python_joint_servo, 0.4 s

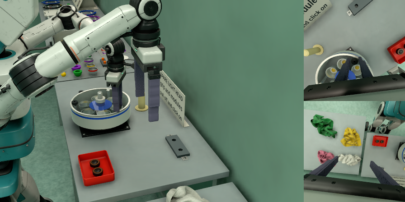R joints 145 43 -126 57 -61 115 -172, 462 -423 403, 0 0 -100, 0 100 0, 128. L joints 112 23 -113 92 -69 77 37, 474 93 121, 0 0 -100, -44 -90 0, 35. Torso joints 363. Camera 246 -1251 866, 24 85 -47, 96 -27 0
right.servo_j([2.533, 0.757, -2.193, 0.997, -1.070, 2.012, -3.003])
right.gripper.move(0.128)
left.servo_j([1.961, 0.403, -1.964, 1.613, -1.212, 1.337, 0.641])
left.gripper.move(0.035)
torso.move(0.363)

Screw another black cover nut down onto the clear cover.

right.servo_j([2.532, 0.758, -2.193, 1.000, -1.070, 2.011, -3.002])
left.servo_j([2.028, 0.373, -2.060, 1.613, -1.138, 1.268, 1.455])
